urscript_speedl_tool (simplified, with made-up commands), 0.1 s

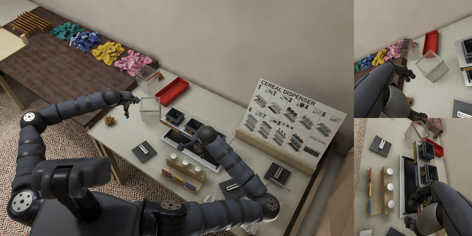R 50 1052 635, 15 97 -19, -32 23 92, 20, tips 15 30 123, 23 65 125, 6 65 125, -10 40 66, -22 39 59. L -283 1029 887, 0 100 0, -16 0 -99, 77, tips 15 -1 124, 24 -92 126, 6 -93 126, -10 -40 66, -22 -39 59. Base. Camera 1337, -4 78 62, 100 5 0

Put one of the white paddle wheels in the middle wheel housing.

right: speedl(in_tool([-0.053, -0.162, 0.154, 0.19, -0.12, -0.46]), a=5)
right: rq_move(189)
right: set_thumb([0.000, 0.000, 0.000])
right: set_index([0.000, 0.000, 0.000])
right: set_middle([0.000, 0.000, 0.000])
right: set_ring([0.000, 0.000, 0.000])
right: set_little([0.000, 0.000, 0.000])
left: speedl(in_tool([0.000, 0.000, 0.000, 0.00, 0.00, 0.00]), a=5)
left: rq_move(52)
left: set_thumb([0.000, 0.000, 0.000])
left: set_index([0.000, 0.000, 0.000])
left: set_middle([0.000, 0.000, 0.000])
left: set_ring([0.000, 0.000, 0.000])
left: set_little([0.000, 0.000, 0.000])
set_base([0.000, 0.000, 0.00])
